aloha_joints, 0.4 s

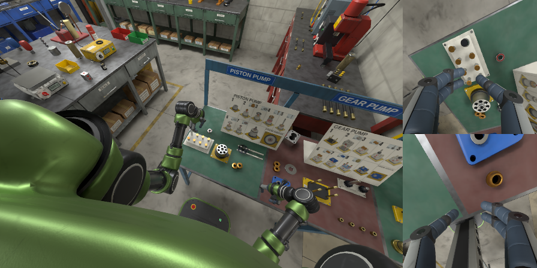R joints 26 -18 117 41 -100 92, 346 -270 875, 0 0 -100, -35 -94 0, 40, tips 0 -29 145, 12 28 147, -12 28 147. L joints 8 7 111 23 -85 147, 542 243 990, 0 0 -100, 87 -49 0, 20, tips 0 19 145, 12 -18 146, -12 -18 146. Torso joints 709. Base. Camera 96 27 1701, 49 21 -85, 39 -92 0
[0.144, 0.127, 1.941, 0.410, -1.491, 2.571, 0.16, 0.000, 0.019, 0.145, 0.012, -0.018, 0.146, -0.012, -0.018, 0.146, 0.449, -0.310, 2.038, 0.710, -1.747, 1.602, 0.32, 0.000, -0.029, 0.145, 0.012, 0.028, 0.147, -0.012, 0.028, 0.147, 0.709, 0.000, 0.000, 0.000]

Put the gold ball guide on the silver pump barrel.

[0.143, 0.128, 1.940, 0.409, -1.491, 2.572, 0.16, 0.000, 0.019, 0.145, 0.012, -0.018, 0.146, -0.012, -0.018, 0.146, 0.533, -0.238, 1.981, 0.712, -1.796, 1.569, 0.32, 0.000, -0.029, 0.146, 0.012, 0.028, 0.147, -0.012, 0.028, 0.147, 0.709, 0.000, 0.000, 0.000]
